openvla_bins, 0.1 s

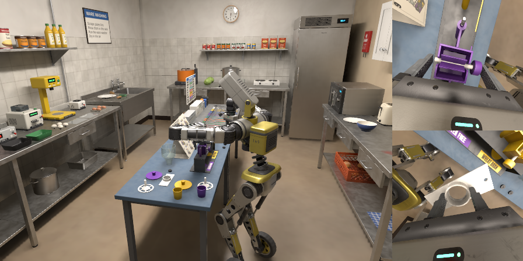R 251 0 1904, 1 95 32, -54 -27 80, 55. L 56 131 1892, 11 74 66, 97 5 -22, 110. Base. Camera 875, -2 -95 -32

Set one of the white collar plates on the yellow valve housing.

124 130 132 128 136 131 104 128 121 126 128 128 128 255 128 128 128
